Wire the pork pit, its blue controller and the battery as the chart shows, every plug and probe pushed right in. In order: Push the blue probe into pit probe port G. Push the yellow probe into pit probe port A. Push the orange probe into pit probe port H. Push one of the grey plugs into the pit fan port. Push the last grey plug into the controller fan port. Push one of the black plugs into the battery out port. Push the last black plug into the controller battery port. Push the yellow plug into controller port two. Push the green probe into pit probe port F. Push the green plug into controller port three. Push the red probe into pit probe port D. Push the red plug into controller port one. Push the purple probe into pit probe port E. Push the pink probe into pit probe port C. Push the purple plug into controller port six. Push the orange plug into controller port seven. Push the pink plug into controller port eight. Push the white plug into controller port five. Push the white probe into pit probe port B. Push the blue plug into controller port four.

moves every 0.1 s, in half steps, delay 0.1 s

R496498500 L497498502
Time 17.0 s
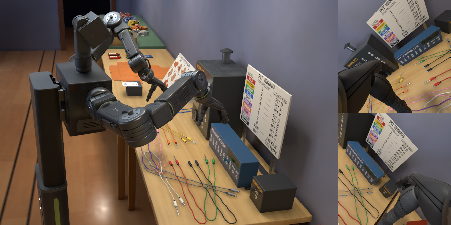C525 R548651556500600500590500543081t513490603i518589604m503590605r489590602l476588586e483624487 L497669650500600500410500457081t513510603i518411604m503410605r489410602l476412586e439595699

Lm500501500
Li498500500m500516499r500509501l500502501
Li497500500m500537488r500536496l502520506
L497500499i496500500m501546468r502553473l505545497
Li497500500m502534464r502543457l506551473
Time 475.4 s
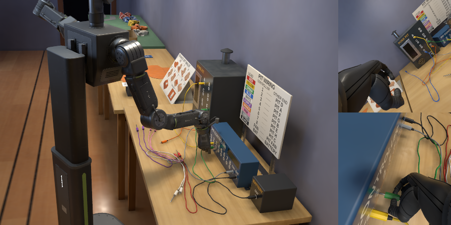C525 R566743662529580553501555417001t513528590i516547591m506538553r491536547l482535543e493680615 L440663766533594508408534479013t514478590i514442592m505463562r492466555l482467550e341591746

hold
hold
hold
R501496497500504500500
R502494499499508503500
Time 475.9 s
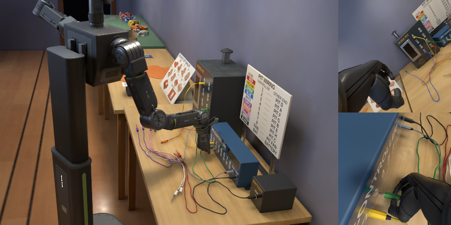C525 R566743662529580553501555417001t513528590i516547591m506538553r491536547l482535543e493680615 L440662766533594508408534479013t514478590i514442592m505463562r492466555l482467550e341591746

R504494500499508503500
R507496500499506503500
R509496499500504500500
R509498499
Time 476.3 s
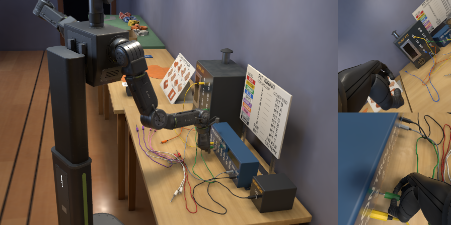C525 R567742662530580552497555416001t513528590i516547591m506538553r491536547l482535543e494680617 L440662766533594508408534479013t514478590i514442592m505463562r492466555l482467550e341591746

hold
hold
R502498499
hold
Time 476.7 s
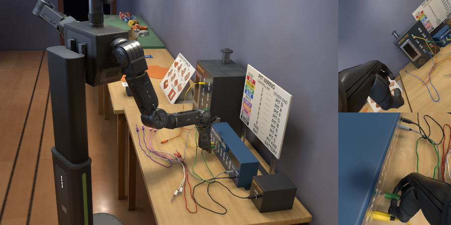C525 R567742663530580552497555417001t512528590i516547591m506538553r491536547l482535543e494680617 L439662766533594508408534479013t514478590i514442592m505463562r492466555l482467550e341591746

hold
R503500498508500502500
R504500500522500505500
R506500499536500509500
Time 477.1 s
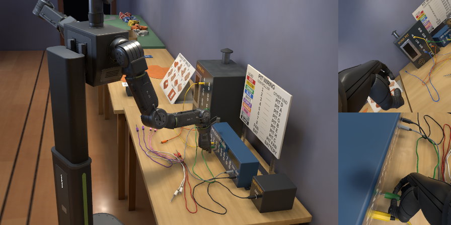C525 R568742663530579553496557418001t512528590i516547591m506538553r491536547l482535543e494680617 L440662766533594508408534479013t514478590i514442592m505463562r492466555l482467550e341591746

R507500500546500510500
R508498498548500510500
R508500498548500510500
R508498498
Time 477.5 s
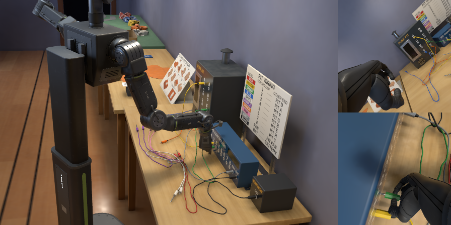C525 R568742663526566571492574433001t512528590i516547591m506538553r491536547l482535543e493680613 L439662766533594508408534479013t514478590i514442592m505463562r492466555l482467550e341591747

R506498499504500500500
R506498499477498493500
R507498500460498489500
R507498503453500489500
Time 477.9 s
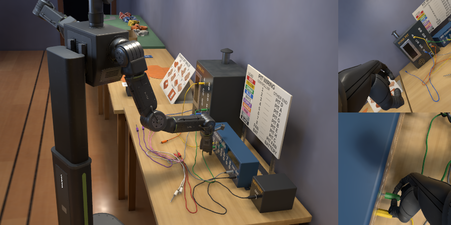C525 R569742663525565572493576435001t512528590i516547591m506538553r491536547l482535543e494680614 L439662766533594508408534479013t514478590i514442592m505463562r492466555l482467550e341591747

R507498503452500490500
R508498502452500490500
R508498502452500490500
R508498502
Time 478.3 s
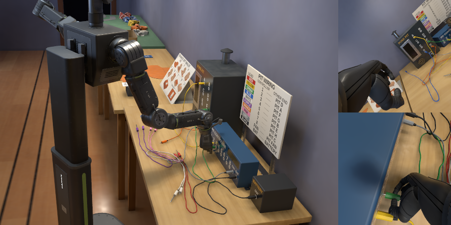C525 R569742663530580553497556417001t511529589i516547591m506538553r491536547l482535543e496679620 L439662766533594508408534479013t514478590i514442592m505463562r492466555l482467550e341591747

R509498499496500498500
R509498499524500504500
R511500498540500508500
R511500498547500509500
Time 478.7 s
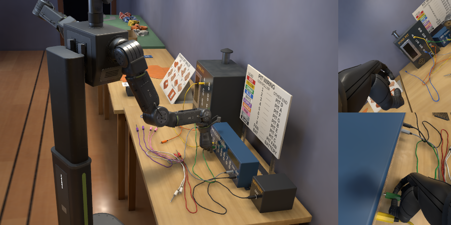C525 R569742663530581551497554416001t511529589i516547591m506538553r491536547l482535543e496679619 L439662766533594508408534479013t514478590i514442592m505463562r492466555l482467550e341591747

R509498499548500510500
R509498499540500508500
R509498499526500505500
hold
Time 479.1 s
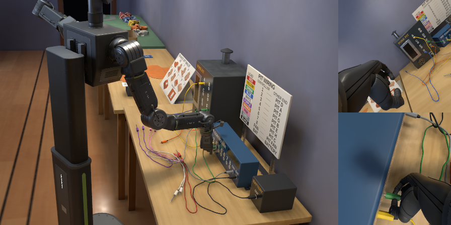C525 R569742663526568569493573432001t511529589i516547591m506538553r491536547l482535543e494680615 L439662766533594508408534479013t514478590i514442592m505463562r492466555l482467550e341591747

hold
hold
hold
R510498501508498502500
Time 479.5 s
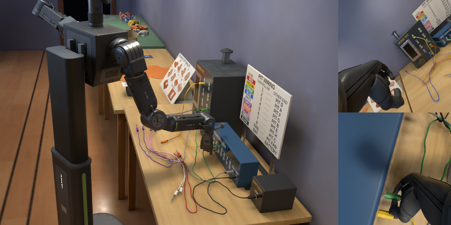C525 R569742663526565571492575434001t511529589i516547591m506538553r491536547l482535543e494680615 L439662766533594508408534479013t514478590i514442592m505463562r492466555l482467550e341591747

R510496501524498504500
hold
R509494499500500500500
R508496502475500494500
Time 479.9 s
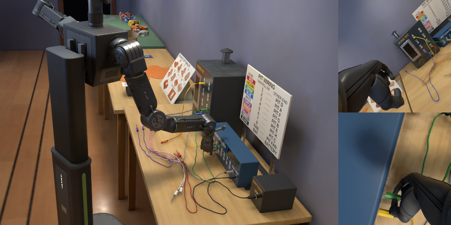C525 R569741664525560576491580441001t511529589i516547591m506538553r491536547l482535543e494680614 L439662766533594508408534479013t514478590i514442592m505463562r492466555l482467550e341591747

R508496502459500490500
R509498504453500489500
R509498504453500489500
R509498504453500489500
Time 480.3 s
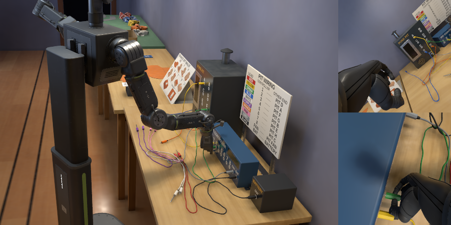C525 R569742663528575560495564423001t511529589i516547591m506538553r491536547l482535543e495679618 L439662766533594508408534479013t514478590i514442592m505463562r492466555l482467550e341591747

R509498504452500490500
R509498504467500492500
R508500502496500498500
R507500500524500504500
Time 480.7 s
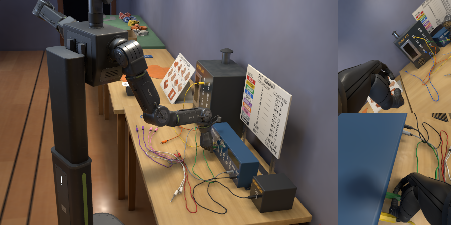C525 R570742663532583545497548413001t511529589i516547591m506538553r491536547l482535543e497678622 L439662766533594508408534479013t514478590i514442592m505463562r492466555l482467550e341591747

R506498499540498508500
R508496498537498508500
R506496499526498505500
hold
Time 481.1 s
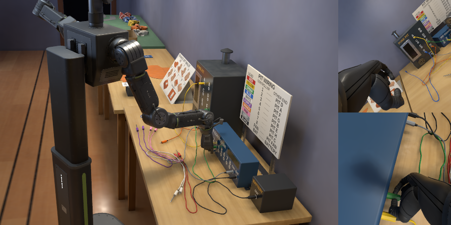C525 R570742664528574561495564423001t511529589i516547591m506538553r491536547l482535543e495679619 L439662766533594508408534479013t514478590i514442592m505463562r492466555l482467550e341591747

hold
hold
R506498499500500500500
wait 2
R502500499i502484491
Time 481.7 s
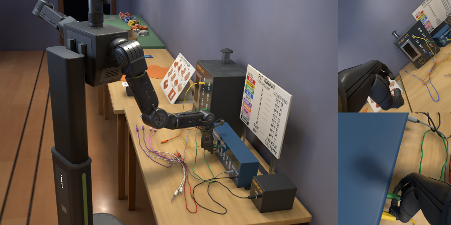C525 R570742664528573562494566425001t511529589i516547591m506538553r491536547l482535543e495679618 L439662766533594508408534479013t514478590i514442592m505463562r492466555l482467550e341591747

R502498499t504512495i501489494m500500502r500500501l500500501
Rt504503499i500499498m499500505r500498505l501499504
R502498499501498497500t503496501i498507500m499499509l500499505
R495498499502490492500t503495501i497507500m500499507r500499507l501498505
R484500496504480484500i498506501r500500505
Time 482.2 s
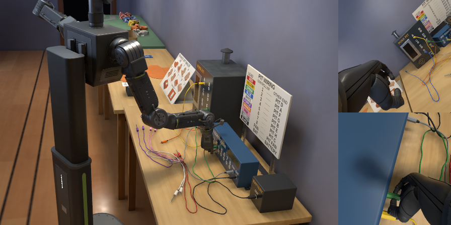C525 R570741664528573563497566425006t514526590i515553591m505537560r491534553l482534548e494680618 L440663766533594508408534479013t514478590i514442592m505463562r492466555l482467550e341591747

R471500492505474478500m500500502r500501504l500499502
R469498491505474478500t500503500i500497500r500500502
R476498491504482484500t500505500i501495500r500500501l500500501
R485500495i501495500
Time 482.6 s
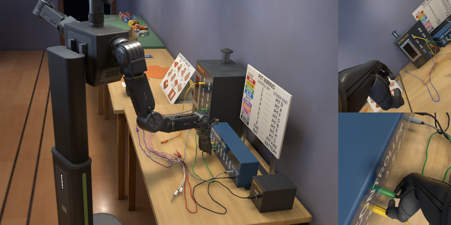C525 R566741663527568568514567427006t515526591i515553592m505536562r491534556l482533550e488682611 L440662766533594508408534479013t514478590i514442592m505463562r492466555l482467550e341591746

R493500497502496496500i501495500r500500499
Ri501495500
R499500498i500495500
Rt500503500i500500499
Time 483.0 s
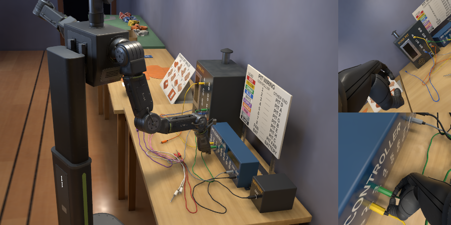C525 R566741663527567569516567428001t515529591i516548593m505536562r491534555l482533550e487682610 L440663766533594507408534479013t514478590i514442592m505463562r492466555l482467550e341591746

Rt500504500
Rt500504499
Rt500504500
Rt500501499i500498499
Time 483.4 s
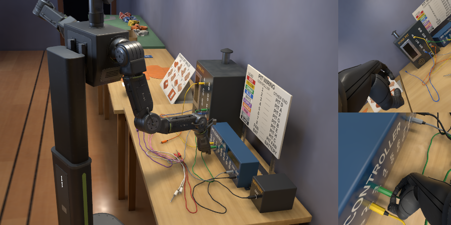C525 R565741663527567569517567428000t515533591i516549592m505537562r491534555l482533550e487682610 L440662766533594508408534479013t514478590i514442592m505463562r492466555l482467550e341591746

Rt500504497i501494497m500500498r500500499l500500498
Rt501508495i502490496m500500497r500500497l501500498
R502500499492500498500t501512492i502487492
R508498502478500495500t502515491i502486491m500500497r500500498l501501498
R514498503464500491500t502515490i501486490r500500498
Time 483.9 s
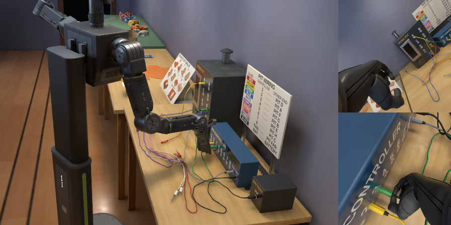C525 R565742663527569568517566427000t515533590i517547591m505537559r491534553l482533548e487682611 L440662766533594508408534479013t514478590i514442592m505463562r492466555l482467550e341591746

R519498505456500489500i502486491m500500497r500500498l500500498
R521498504r500500498l500500498
R518496503496500498500m500500497r500500498
R517498501524500504500
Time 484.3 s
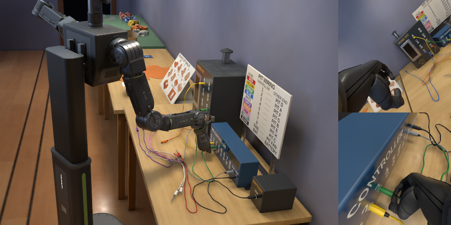C525 R566742663530579553520549415000t514534589i516547590m505537556r491534551l482533545e490681616 L438662766533594508408534479013t514478590i514442592m505463562r492466555l482467550e341591747

R519498500542498507500t503514492m500500498r500501498l500501498
R518496503547498509500
R518496503549498508500
R519496505549498508500m500501499r500501499l500501499
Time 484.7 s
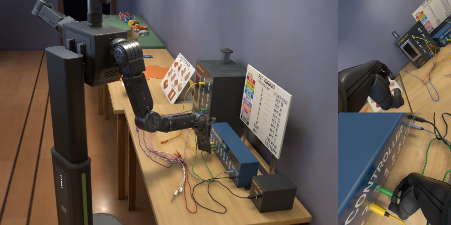C525 R566741663527568568517566427000t514534589i516547590m505537554r492534549l482534544e488682611 L439662766533594508408534479013t514478590i514442592m505463562r492466555l482467550e341592747

R519496505551496507500
R519494505543498505500
R519494505527498502500
Rr500501499
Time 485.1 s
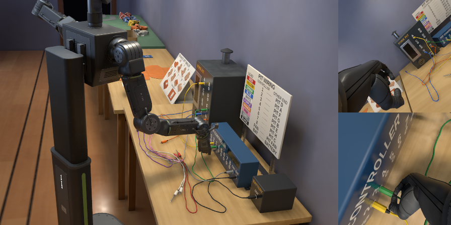C525 R566741664523550583514583446000t514534589i516547590m505538553r492535548l481535543e487682608 L439662766533594508408534479013t514478590i514442592m505463562r492466555l482467550e341591747

hold
hold
hold
hold
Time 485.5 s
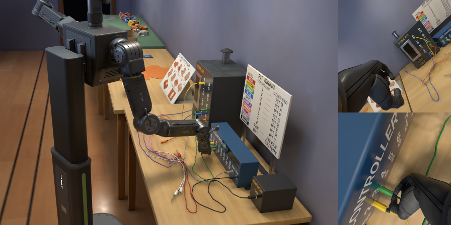C525 R566741664523548585514585449000t514534589i516547590m505538553r492536547l481535543e487682607 L439662766533594508408534479013t514478590i514442592m505463562r492466555l482467550e341591747

R511498503500500500500i503486492
R515496505502500499500t502509495i502491495m500500502r500500501l500500501
R516496507t501498500i500500499m500499506r500498505l501498504
R515494505t501491501i499508501m500500506l501497505
R514494503t500489502i498508502m500500505r500498506l501498505
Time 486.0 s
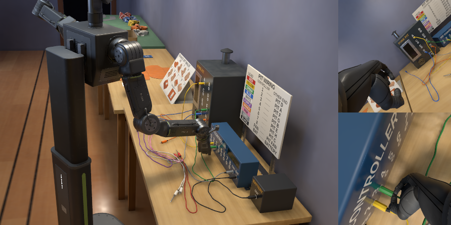C525 R566740664523547585514585449000t515531590i516549589m505537558r492534551l482533546e487682607 L439662766533594508408534479013t514478590i514442592m505463562r492466555l482467550e341591747

R512496500t500491501i499508503m500501503r500499505
Rt500496500i499507503m500500502l500500502
Ri499507503r500500503
Rm500499502
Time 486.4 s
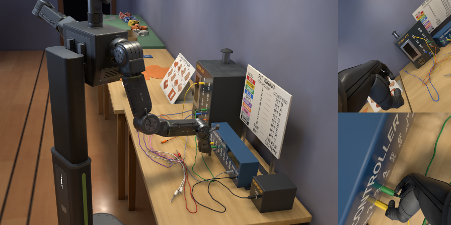C525 R567740664523547585514585449012t515523590i514558592m505537561r492533556l482532550e487681608 L439662766533594508408534479013t514478590i514442592m505463562r492466555l482467550e341592747

Rt500501500i500499500
Ri500497499
hold
Ri500498499
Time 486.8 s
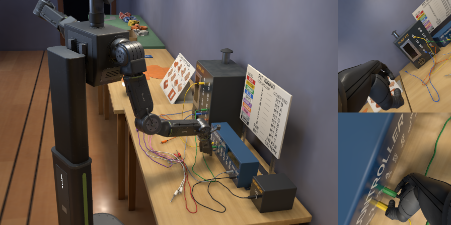C525 R567740664523547585514585449010t515523590i514557592m505536563r492533557l482533550e487681607 L440662766533594508408534479013t514478590i514442592m505463562r492466555l482467550e341591746

R499500498r500501499
R497500499
hold
Rr500500499
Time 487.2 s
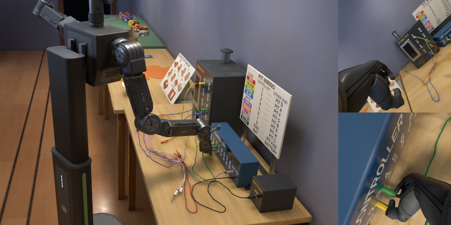C525 R567740664523547585514585449010t515524590i514556591m505536563r492534556l482533550e487682607 L440662766533594508408534479013t514478590i514442592m505463562r492466555l482467550e341591746

hold
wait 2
R499490494495494496500
R498478492490488492500t500499500l500501501
R494462490481476488500
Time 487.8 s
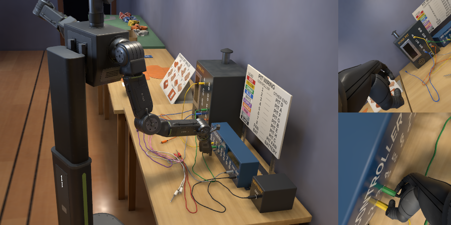C525 R567739664522548585516584448010t515524590i514556592m505536563r492534556l482532550e487681606 L440662766533594508408534479013t514478590i514442592m505463562r492466555l482467550e341591746

R488450488473464483500t500498500i500501500
R476448487469456479500i500499499
R461454482467450476500
R444464478467446476500l500499500
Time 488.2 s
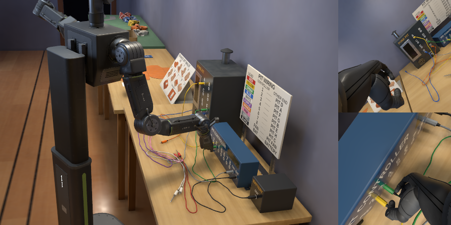C525 R564732662511559580534573441012t515522590i514557591m505536563r492534556l482533551e487680600 L440662766533594508408534479013t514478590i514442592m505463562r492466555l482467550e341591746

R431472472468444475500
R423480470471444475500i500501500e476478418
R419486467473442474500
R420490472473442474500
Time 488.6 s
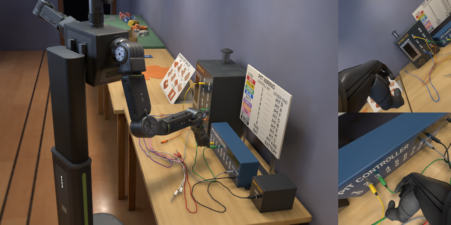C525 R553728657498572569562555444013t515522590i514558591m505536563r492534556l482532551e483677587 L440662766533594507408534479013t514478590i514442592m505463562r492466555l482467550e341591746

R423494474473442474500
R429496480473444474500
R434498484471444475500
R439502488469444477500
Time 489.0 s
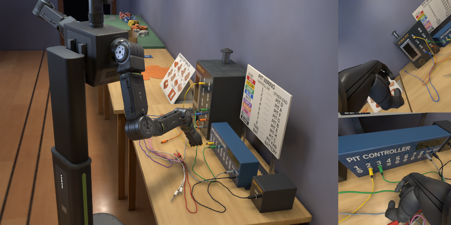C525 R540728653489583554585536461013t515522590i514558591m505536563r492534556l482532551e480673577 L440662766533594508408534479013t514478590i514442592m505463562r492466555l482467550e341591747

R447506490469444477500
R456514494469444477500
R463522497468446478500e520482483
R471530499467446476500e525488494
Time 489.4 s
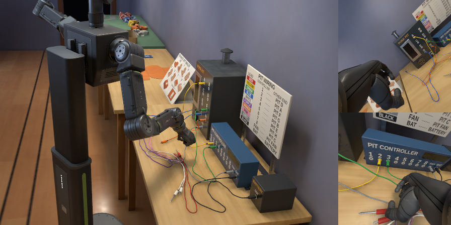C525 R532729651487593534597518485013t515522590i514558591m505536563r492534556l482532551e481669572 L440662766533594508408534479013t514478590i514442592m505463562r492466555l482467550e341591747

R477536500465446477500
R484544500465448477500
R488546500466452479500
R493542500473462483500
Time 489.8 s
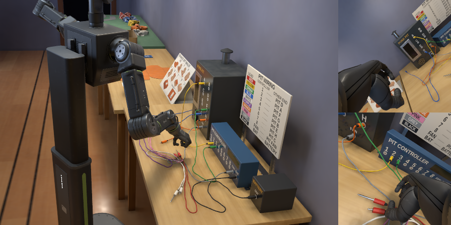C525 R528736651494599512599505513013t515522590i514558591m505536563r492534556l482532551e485669574 L440662766533594508408534479013t514478590i514442592m505463562r492466555l482467550e341591747

R496530500481472488500
R498518501
R500508500495492496500
hold
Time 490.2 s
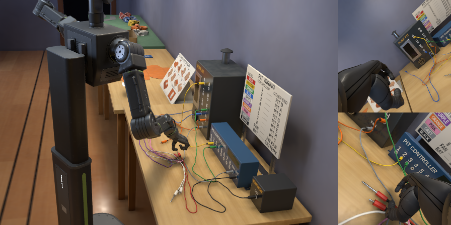C525 R528741651499600500596500528013t515522590i514558591m505536563r492534556l482532551e486670575 L440662766533594508408534479013t514478590i514442592m505463562r492466555l482467550e341591747

R499500498
hold
hold
R497506514
R493514530
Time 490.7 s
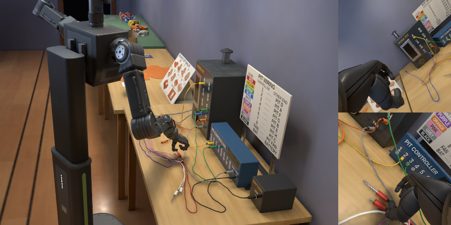C525 R528741651500600500596500529013t515522590i514558591m505536563r492534556l482532551e486670576 L440662766533594508408534479013t514478590i514442592m505463562r492466555l482467550e341591747

R489526551501498502500
R487532564501496502500
R488534554
R494530536
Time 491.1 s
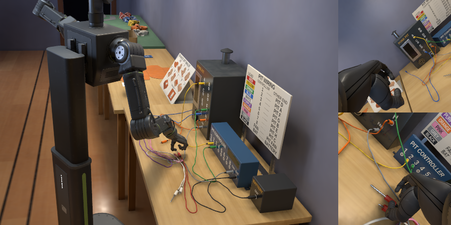C525 R526745659499600500595500530013t515522590i514558591m505536563r492534556l482532551e484675584 L440662766533594508408534479013t514478590i514442592m505463562r492466555l482467550e341591747

R496528516
R498526504
R499522498e502504508
R501516497
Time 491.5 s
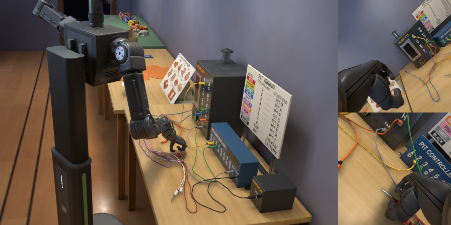C525 R526750662499600500595501530013t515522590i514558591m505536563r492534556l482532551e483677588 L440662766533594508408534479013t514478590i514442592m505463562r492466555l482467550e341591747

R501510497
hold
Ri500500501
Rt500499500
hold
